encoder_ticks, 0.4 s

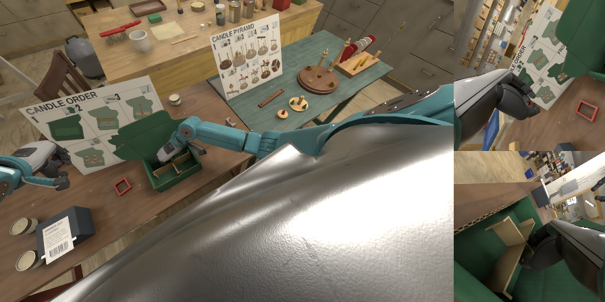R joints 27 10 -44 77 51 -52 -68, 450 11 39, 32 8 -94, -2 100 8, 18, tips 15 30 124, 21 63 126, 4 64 126. L joints 35 48 -39 127 25 -87 32, 459 248 251, 16 23 -96, -96 25 -9, 18, tips 15 -30 125, 21 -63 126, 4 -64 125. Torso joints 461. Base. Camera 80 -36 648, 38 -26 -89, -56 -83 0
2355,2162,1552,2925,2634,1456,1275,18,15,30,124,21,63,126,4,64,126,2444,2591,1607,3498,2328,1064,2411,18,15,-30,125,21,-63,126,4,-64,125,461,0,0,2048

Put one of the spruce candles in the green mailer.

2360,2187,1550,3063,2548,1390,1466,18,15,30,124,21,64,126,4,63,126,2444,2591,1607,3498,2328,1064,2411,18,15,-31,125,21,-63,126,4,-64,125,462,0,0,2048
